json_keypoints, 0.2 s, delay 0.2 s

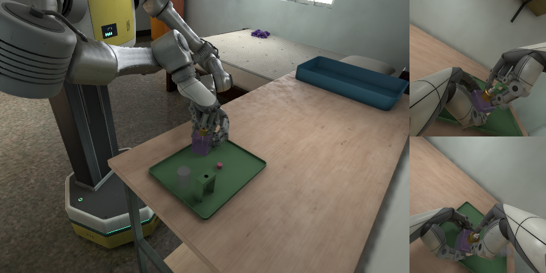R 535 -190 88, 1 0 -100, 96 -29 1, 13, tips 15 29 134, 18 69 135, 7 49 67, -11 46 61. L 538 -177 50, -11 -92 -37, -99 12 0, 47, tips 13 -17 134, 25 -80 135, 7 -80 135, -11 -78 131. Camera 702 -732 478, -23 77 -59, 94 34 8
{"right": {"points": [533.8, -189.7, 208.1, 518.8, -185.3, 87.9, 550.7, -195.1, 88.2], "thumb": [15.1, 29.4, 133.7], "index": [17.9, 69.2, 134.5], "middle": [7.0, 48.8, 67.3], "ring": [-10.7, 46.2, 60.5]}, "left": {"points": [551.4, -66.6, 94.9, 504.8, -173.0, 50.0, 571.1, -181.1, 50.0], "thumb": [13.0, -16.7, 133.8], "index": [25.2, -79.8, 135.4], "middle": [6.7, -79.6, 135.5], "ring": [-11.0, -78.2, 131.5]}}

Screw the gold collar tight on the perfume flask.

{"right": {"points": [534.4, -188.1, 234.4, 515.8, -183.5, 114.2, 554.3, -195.3, 114.5], "thumb": [14.6, 25.4, 133.8], "index": [16.9, 76.1, 134.7], "middle": [7.0, 47.7, 75.2], "ring": [-10.6, 44.5, 67.8]}, "left": {"points": [551.4, -67.6, 95.0, 512.0, -174.9, 50.1, 563.9, -181.2, 50.0], "thumb": [10.0, -51.6, 124.9], "index": [23.9, -59.9, 130.7], "middle": [6.0, -69.4, 132.4], "ring": [-11.0, -72.4, 130.3]}}
